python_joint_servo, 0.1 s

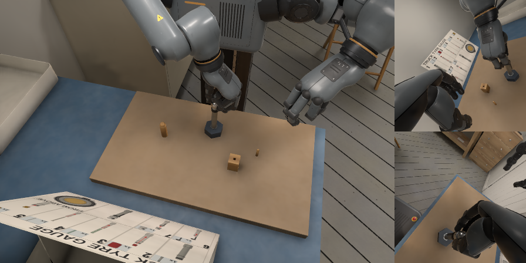R joints 144 42 -128 115 -23 36 142, 357 62 155, -2 -33 -94, 6 94 -33, 14, tips 16 32 124, 25 62 124, 6 64 124, -14 42 56. L joints -12 81 43 140 106 -77 4, 406 265 236, 3 -3 -100, -74 68 -5, 44, tips 17 -16 124, 26 -77 125, 6 -77 125, -13 -40 67. Torso joints 568. Camera 851 171 726, -55 -18 -81, -28 96 -3
right.servo_j([2.510, 0.729, -2.237, 2.004, -0.408, 0.633, 2.482])
right.gripper.move(0.014)
right.move_thumb(0.016, 0.032, 0.124)
right.move_index(0.025, 0.062, 0.124)
right.move_middle(0.006, 0.064, 0.124)
right.move_ring(-0.014, 0.042, 0.056)
left.servo_j([-0.210, 1.407, 0.745, 2.447, 1.856, -1.339, 0.069])
left.gripper.move(0.044)
left.move_thumb(0.017, -0.016, 0.124)
left.move_index(0.026, -0.077, 0.125)
left.move_middle(0.006, -0.077, 0.125)
left.move_ring(-0.013, -0.040, 0.067)
torso.move(0.568)

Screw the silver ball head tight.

right.servo_j([2.589, 0.703, -2.300, 2.036, -0.376, 0.571, 2.655])
right.gripper.move(0.000)
right.move_thumb(0.018, 0.050, 0.118)
right.move_index(0.024, 0.055, 0.122)
right.move_middle(0.006, 0.054, 0.121)
right.move_ring(-0.013, 0.042, 0.056)
left.servo_j([-0.209, 1.410, 0.743, 2.447, 1.856, -1.337, 0.070])
left.gripper.move(0.045)
left.move_ring(-0.013, -0.040, 0.066)
